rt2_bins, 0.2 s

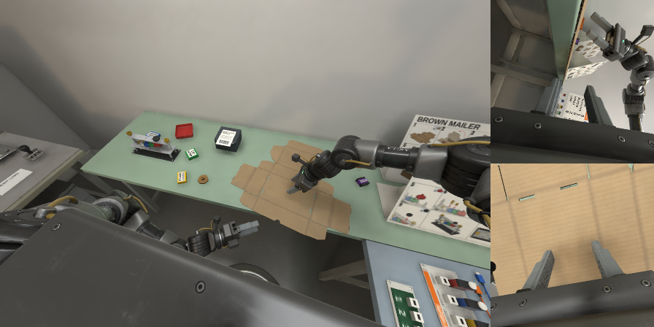R 543 -61 40, 6 37 -93, 99 -16 0, 60. L 328 49 21, 58 -81 -6, 8 -1 100, 40. Base. Camera 123 23 662, 60 19 -78, 30 -95 0

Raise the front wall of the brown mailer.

0 128 128 128 128 128 128 116 127 127 120 127 119 128 161 128 128 128
